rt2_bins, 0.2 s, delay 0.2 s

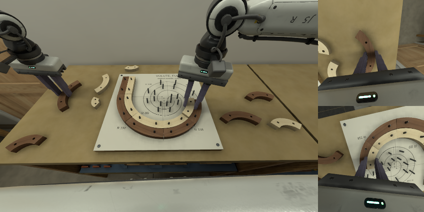R 387 -132 51, -5 2 -100, 35 94 0, 28. L 493 413 22, 5 14 -99, -3 99 14, 30. Base. Head -2 53. Camera 144 -3 367, 60 -2 -80, -4 -100 0

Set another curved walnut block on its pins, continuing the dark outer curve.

0 128 128 128 128 128 128 169 128 128 130 128 128 128 222 128 128 128 128 128
